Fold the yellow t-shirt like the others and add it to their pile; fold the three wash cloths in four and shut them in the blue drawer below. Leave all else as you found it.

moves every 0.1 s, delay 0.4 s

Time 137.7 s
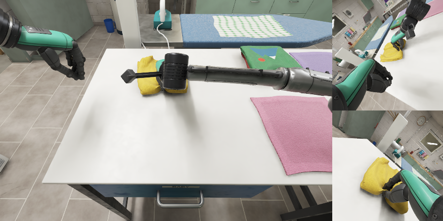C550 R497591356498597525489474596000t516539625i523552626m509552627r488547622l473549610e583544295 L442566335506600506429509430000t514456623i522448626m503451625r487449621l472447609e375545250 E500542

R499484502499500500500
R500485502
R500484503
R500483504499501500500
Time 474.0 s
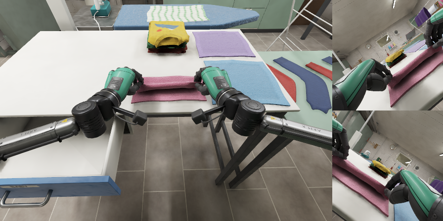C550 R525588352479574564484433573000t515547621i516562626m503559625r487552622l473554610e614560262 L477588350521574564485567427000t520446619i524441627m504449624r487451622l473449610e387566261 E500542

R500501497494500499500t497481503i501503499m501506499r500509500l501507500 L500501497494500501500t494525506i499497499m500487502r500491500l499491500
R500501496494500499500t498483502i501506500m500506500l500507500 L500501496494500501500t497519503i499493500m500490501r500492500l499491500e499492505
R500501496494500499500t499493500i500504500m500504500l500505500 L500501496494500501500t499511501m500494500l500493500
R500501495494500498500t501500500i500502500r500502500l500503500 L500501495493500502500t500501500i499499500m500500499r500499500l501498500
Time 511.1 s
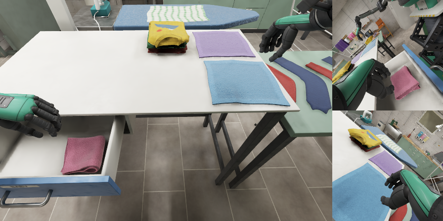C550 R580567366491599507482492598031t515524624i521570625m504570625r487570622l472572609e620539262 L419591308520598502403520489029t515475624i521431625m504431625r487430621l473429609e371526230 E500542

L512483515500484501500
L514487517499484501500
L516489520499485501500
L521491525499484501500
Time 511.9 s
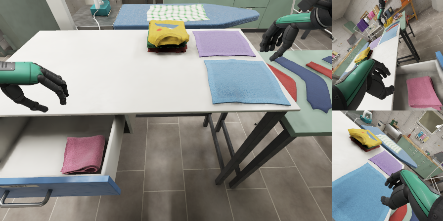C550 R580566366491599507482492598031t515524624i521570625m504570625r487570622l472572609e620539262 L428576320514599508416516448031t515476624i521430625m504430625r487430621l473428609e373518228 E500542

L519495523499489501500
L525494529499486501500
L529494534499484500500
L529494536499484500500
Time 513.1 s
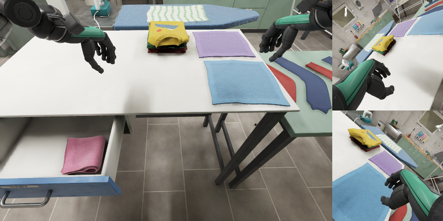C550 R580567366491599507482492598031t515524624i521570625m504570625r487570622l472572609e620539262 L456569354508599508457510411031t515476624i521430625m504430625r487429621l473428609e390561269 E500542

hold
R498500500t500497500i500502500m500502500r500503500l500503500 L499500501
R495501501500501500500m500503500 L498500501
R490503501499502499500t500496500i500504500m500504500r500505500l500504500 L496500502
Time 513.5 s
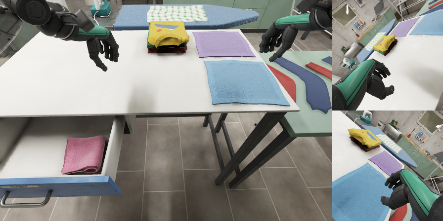C550 R580567366491599507482492598031t515524624i521570625m504570625r487570622l472572609e620539262 L457569355507599508459510410031t515476624i521430625m504430625r487429621l473428609e393561272 E500542

R486505502499502499500i500502500m500502500r500502500 L494500503500499499500
R482506502499502499500t500496500i500504500m500504500r500504500l500504500 L492500505500498500500
R479508503498503499500i500502500m500502500r500502500l500502500 L490501506499498500500
R477509503498504499500t500495500i500504500m500504500r500504500l500504500 L489501507
R475509503498504499500t500498500i500502500m500502500r500502500l500502500 L488500507500498500500
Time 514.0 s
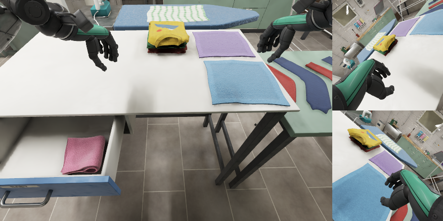C550 R578568366492599507483492598037t515521624i521573625m504573625r487573622l472575609e619539263 L456569356507599508458510410031t515476624i521430625m504430625r487429621l473428609e393561272 E500542

R474510503498503499500t500495500i500505500m500504500r500505500l500505500 L487500508500498500500
R474510503498503499500t500498500i500502500m500502500r500502500l500502500 L486500508499498500500
R476512503498503499500t500495500i500505500m500505500r500505500l501504500 L485501509499498500500
R477512503498503499500t500498500i500502500m500502500r500502500l501502500 L484501509499497500500
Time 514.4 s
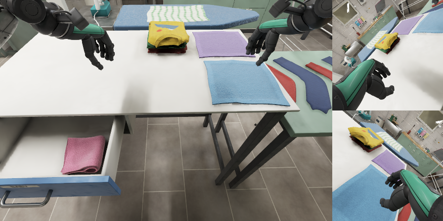C550 R570571367493600505488495599045t515517624i521576625m504577625r487577622l472579609e616540268 L453570358507599507460510409031t515476624i521430625m504430625r487429621l473428609e392561272 E500542

R479512503498503499500t500495500i500505500m500505500r500505500l501503500 L483501510
R481511502499503499500t500498500i500502500m500502500r500502500l500502500e490501511 L483500510500497500500
R486511501t500495500i500505500m500505500r501505500l500503500 L484501510500497500500
R490510501t500498500i500502500m500502500r501502500 L484501510499497500500
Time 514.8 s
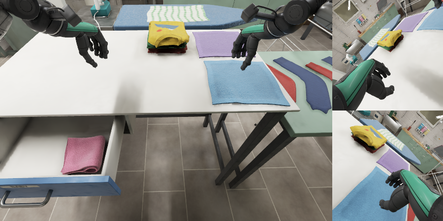C550 R559575369495600502492498600053t515513624i521581625m504581625r487581622l472584609e612542274 L447570362507600506463509407031t515476624i521430625m504430625r487429621l473428609e392560272 E500542

R494511500t500494500i500505500m500505500r500505500l500503499 L484501510499498500500
R496512500499500500500t500497500i500502500m500502500r500502500 L484500509499498500500
R497512500t500494500i499506500m500506500r500506500l500506498 L485501509500498501500
R497512500t501498500i499503500m500503500r500503500l500502500 L485501509500497500500
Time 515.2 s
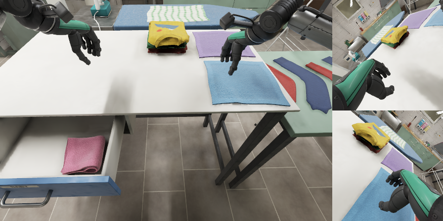C550 R552580369496600500496500600061t515509624i521585625m504585625r487586622l473588609e608543278 L440571366507600506467508406031t515476624i521430625m504430625r487429621l473428609e392559272 E500542

R498512499t501494500i500506500m500506500r500506500l500505498 L486501508
R498512499t500497500i500503500m500503500r500503500l500502499 L487500507499498500500
R498510500t500494500i500505500m500505500r500505500l500505498 L489500507499498501500
R499509500 L490500506
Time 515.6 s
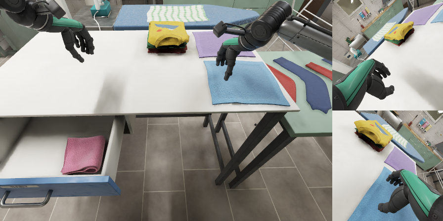C550 R550585370496600499496501600071t514504625i521590625m504590625r488590622l473592608e606545279 L433571370507600505470507405031t515476624i521430625m504430625r487429621l473428609e392558273 E500542

R500507500 L492500505500499500500
R500506500 L493500504
R500504500 L495500503500499500500
R500503499
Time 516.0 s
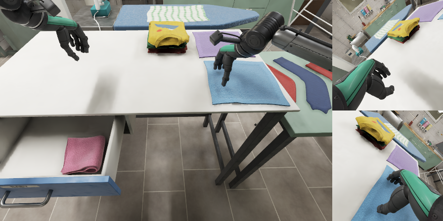C550 R549590370496600499496501600082t515498625i521596625m504595625r488596622l472596606e606547279 L428572373507600504473505404031t515476624i521430625m504430625r487429621l473428609e393557274 E500542

L499500501
Rm501501500
hold
hold
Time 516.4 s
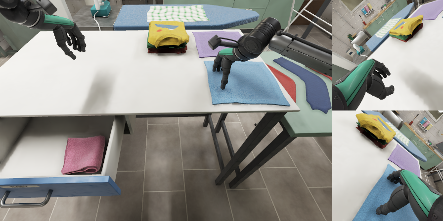C550 R549593370496600499496500600087t515495625i521598625m504597625r488598622l472598605e606548279 L425572375507600504474505404031t515476624i521430625m504430625r487429621l473428609e394557275 E500542

R498501500500500500500
R495501500
R490501500
R486501500
R481501500
R476501499e488500511
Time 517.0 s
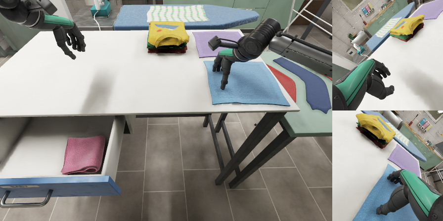C550 R549593370496600500496500600088t515495625i521598625m504598625r488598622l472598605e606548279 L425572376506600504474505404031t515476624i521430625m504430625r487429621l473428609e394557275 E500542

R473501499i501500500e486499512
R470501500e484500513
R467501500
R465501499
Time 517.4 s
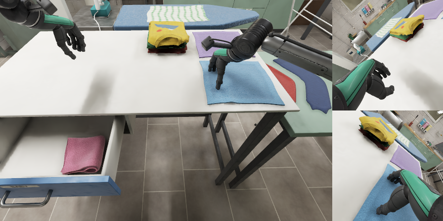C550 R542593370496600500496500600088t515495625i521598625m504598625r488598622l472598605e602549282 L425572376506600504474505404031t515476624i521430625m504430625r487429621l473428609e394557275 E500542

R463501499
R462501500
R461501500t501500499
R461501500e472499514
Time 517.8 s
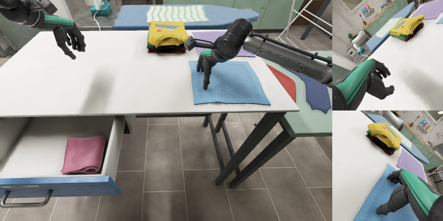C550 R532593370496600500496500600088t515495625i521598625m504598625r488598622l472598605e597549286 L425572376506600504474505403031t515476624i521430625m504430625r487429621l473428609e394557275 E500542

R461501499i499500500e471498513
R461501499e470499512
R463501500t500500501e470500510
R464501500i500499500e470500509
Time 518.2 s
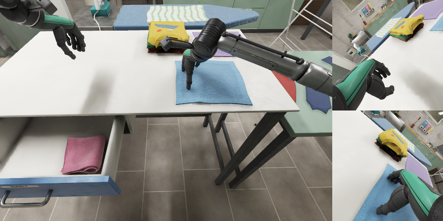C550 R517593370496600500496500600088t515496624i522598625m504598625r488598622l472598605e587550292 L425572376506600504474505403031t515476624i521430625m504430625r487429621l473428609e394557275 E500542

R466500500
R468501499
R472501499
R475501499m500499501
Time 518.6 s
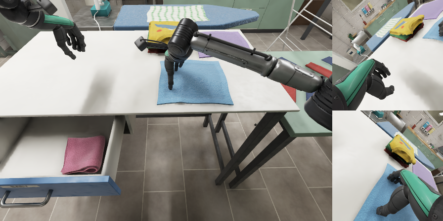C550 R501593370496600500496500600088t515495624i521599625m504599625r488598622l472598605e575549297 L425572376506600504474505403031t515476624i521430625m504430625r487429621l473428609e394557275 E500542

R479501500
R483501500i501500500
R488501500
R492501500
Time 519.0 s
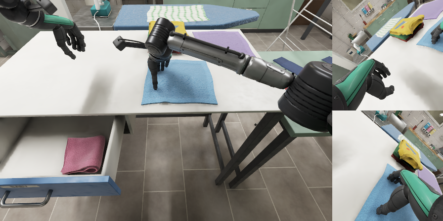C550 R488593369496600500496500600088t515495625i521598625m504599625r488598622l472598605e564549299 L425572376506600504474505403031t515476624i521430625m504430625r487429621l473428609e394557275 E500542

hold
Rm501500500
hold
hold
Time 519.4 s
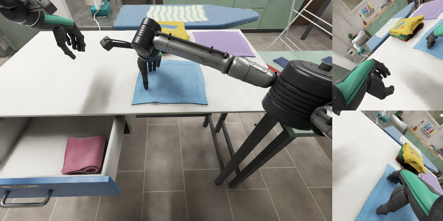C550 R481593369496600500496500600087t515495625i521598625m504598626r488598622l472598605e557549300 L425572376506600504474505404031t515476624i521430625m504430625r487429621l473428609e394557275 E500542

R500495500t500501500i500499500r500496500l500497501
R501490500t500512502i499493501m500497500r500494500l500495502
R502485501t501528501i499485502m500493500
R504484502t501531500i499484501m500491500
R507486504t500490498i500503499m500499500l500498501e504491501 L503500500500499500500
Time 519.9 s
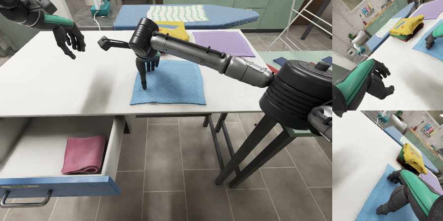C550 R480593369496600500496500600087t515495625i521598625m504598626r488598622l472598606e556549300 L425572376506600504474505404031t515476624i521430625m504430625r487429621l473428609e394557275 E500542

R511492506t499484498i501504498m500497499r500496500l500496502e507493501 L507501502
R518495510500499500500t499492499i501498499m500492500r500490500l500492502 L514502505
R525496513t500496499i500500499m500498500r500499500l500495501 L519503507499499500500
R530495517500498501500t500503499i500498500m500497500r500497500 L525503509499498500500
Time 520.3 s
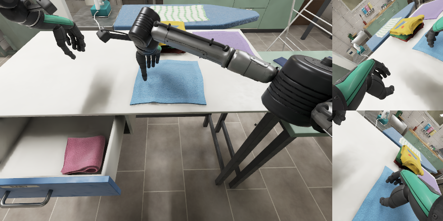C550 R481587370496600500496500600049t516522626i520582627m504590626r488592622l472593607e557547300 L425572376506600504474505403031t515476624i521430625m504430625r487429621l473428609e394557275 E500542

R534497518499498501500t500505500i500496500r500497500l500500499 L529505510499498500500
R537497520499498501500t500501500i500497500r500499500l499505498 L533506512499498500500
R539497521500498501500t500504500i500495500m500495500r500495500l499503498 L535506513500498499500
R538497521500497501500t500504500l499503498 L537507514499498499500
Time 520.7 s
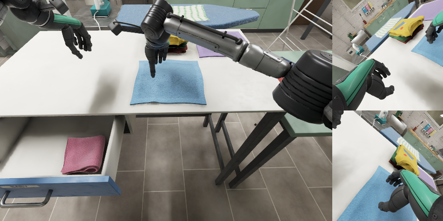C550 R489585374496600500495500600065t515507625i521586625m504587625r488587622l473584611e561545300 L431573378506600503476504403031t515476624i521430625m504430625r487429621l473428609e396557278 E500542

R537498521500498501500i500495500m500495500r500495500l499500498e514496497 L538507514499497500500e524496516
R534498520499498501500t500504500i500496500m500495500r500495500l499496498 L538508514499497500500
R531498518500498501500t500504500i500495500m500495500r500495500 L536508514499498500500
R524499515500498501500t500504500i500496500m500495500r500495500l500498499 L534509513499498500500
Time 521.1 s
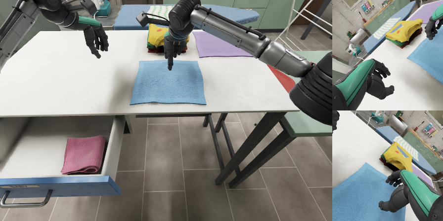C550 R504584383495600499491501600056t515511624i521581625m504583625r488583622l473583611e569545299 L445575383507600502479503402031t515476624i521430625m504430625r487429621l473428609e404558284 E500542

R518500513t500504500i500496500m500496500r500496500l500496500 L532508513500498500500
R513501510500499500500t500501500i500499500m499500500 L528509511499498500500
R509503508t501509498i500495499m500498499r500498499 L523508509499498500500
R507506507499499500500t500502500i500499500m500498500 L519510508499498500500
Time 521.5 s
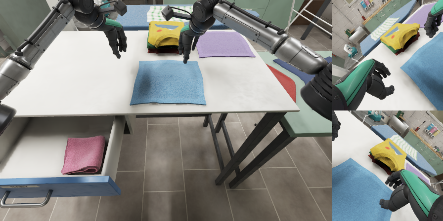C550 R518583391493600498488501599045t515516625i521576625m504577625r488577622l472579609e573544298 L460579389507600500482501402031t515476624i521430625m504430625r487429621l473428609e415556291 E500542

R506509506t500504500i500498500m500499500r500498500l500498500 L518512508499499500500
R506510506t500512498i500494499m500496500 L516513508499499500500
R504510505t499500500i500501500m500500501l500498500 L515513507498499500500
R503507504499500499500t500504499i500498500m500498500r500499500 L511511505
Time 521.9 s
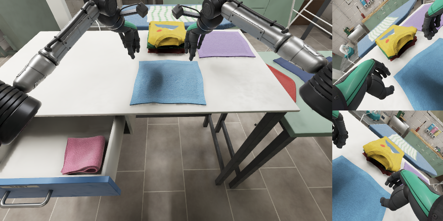C550 R523584395493600497487502599035t516522624i521571625m504574625r488573621l472575609e572544298 L471583393507600498485499401031t515476624i521430625m504430625r487429621l473428609e426555295 E500542

R502505502t500495501i500502501m500499500 L508507503
R501502501500500500500t500497501 L503503502
L501501501500500501500
hold
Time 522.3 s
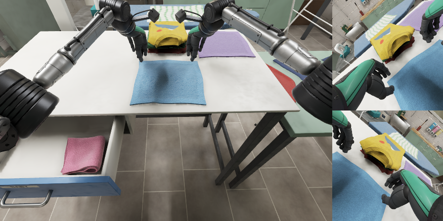C550 R525589397493600496486503599029t515527623i521570625m504572625r488571622l472573609e569545299 L478588396507600496486497401031t515476624i521430625m504430625r487429621l473428609e436553298 E500542

hold
R500501500 L500501500
R500502500 L500502501
R500504500 L501504502
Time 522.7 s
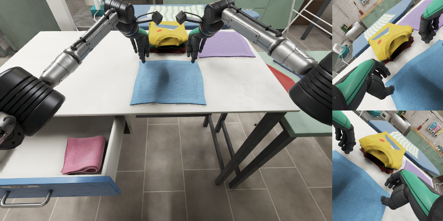C550 R525589398493600495486504599031t515524624i521570625m504570625r488571622l472573609e569545299 L479590397506600496486497401031t515476624i521430625m504430625r487429621l473428609e438553298 E500542

R500505500 L501505502
R500506500 L501507502
R500506500 L500507501
R500505500 L500505501
